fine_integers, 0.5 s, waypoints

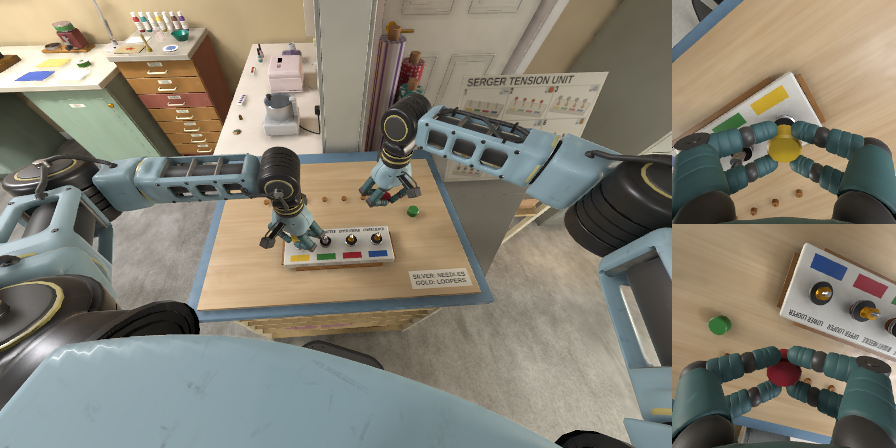R 505 -2 113, 0 0 -100, -64 77 0, 5, tips 19 -10 106, 19 11 107, -19 10 107, -19 -10 108. L 360 181 75, 0 0 -100, 23 97 0, 11, tips 19 14 110, 19 -13 109, -19 -13 109, -19 13 109. Base. Head 15 57. Camera 122 20 561, 53 14 -84, 26 -96 0
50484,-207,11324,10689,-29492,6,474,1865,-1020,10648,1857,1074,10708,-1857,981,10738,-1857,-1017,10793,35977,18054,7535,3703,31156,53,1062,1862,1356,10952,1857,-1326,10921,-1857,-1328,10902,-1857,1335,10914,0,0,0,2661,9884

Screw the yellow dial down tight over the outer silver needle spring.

50486,-211,11322,10687,-29490,4,0,1858,-366,10168,1857,-109,9733,-1857,-249,9739,-1857,255,9749,36012,18018,7342,8250,30277,2,0,1862,411,10165,1857,55,9790,-1857,143,9784,-1857,-155,9784,-1,-5,0,2658,9884
